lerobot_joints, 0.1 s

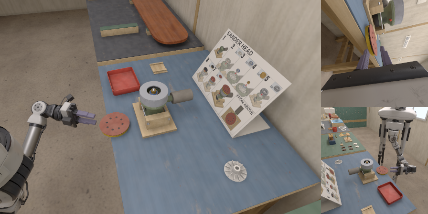R joints -109 28 83 114 64 91 -24, 600 59 825, 26 -96 -8, 2 -7 100, 32. Torso joints 559. Base. Camera 184 -419 1512, 64 26 -73, 40 -92 3
{"j1.pos": -109.3, "j2.pos": 27.7, "j3.pos": 82.7, "j4.pos": 113.5, "j5.pos": 63.9, "j6.pos": 91.1, "j7.pos": -23.8, "grip.pos": 29, "t1.pos": 559.5, "forward.pos": 0.0, "left.pos": 0.0, "turn_left.pos": 0.0}

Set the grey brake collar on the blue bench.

{"j1.pos": -103.2, "j2.pos": 35.8, "j3.pos": 77.3, "j4.pos": 119.2, "j5.pos": 64.3, "j6.pos": 87.7, "j7.pos": -31.9, "grip.pos": 29, "t1.pos": 559.6, "forward.pos": 0.2, "left.pos": 0.0, "turn_left.pos": 0.0}
